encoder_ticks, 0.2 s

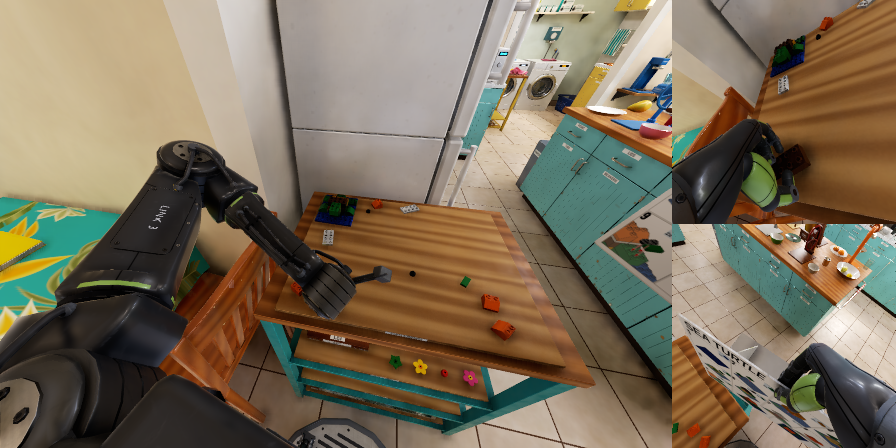R joints 134 52 -87 46 -104 112 -128, 477 -503 1289, 7 41 -91, 54 -78 -32, 0, tips 14 40 125, 18 53 126, 4 53 125, -13 50 122, -27 51 109. L joints 99 35 -119 138 56 -99 147, 357 171 869, 1 -1 -100, -76 -65 0, 15, tips 17 -25 107, 18 -68 108, 7 -43 74, -10 -40 66, -21 -39 59. Torso joints 383. Base. Head 24 41. Camera 100 32 1360, 69 30 -66, 40 -92 0
3570,2637,1062,2568,869,3327,589,0,14,40,125,18,53,126,4,53,125,-13,50,122,-27,51,109,3178,2443,693,3616,2683,922,3717,15,17,-25,107,18,-68,108,7,-43,74,-10,-40,66,-21,-39,59,383,0,0,2048,2316,2518

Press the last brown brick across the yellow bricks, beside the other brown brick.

3571,2635,1062,2566,869,3328,588,0,17,59,117,19,38,120,5,50,124,-13,48,121,-27,51,109,3177,2443,693,3616,2682,922,3717,13,17,-28,107,18,-65,108,7,-43,74,-10,-40,66,-21,-39,59,383,0,0,2048,2315,2518
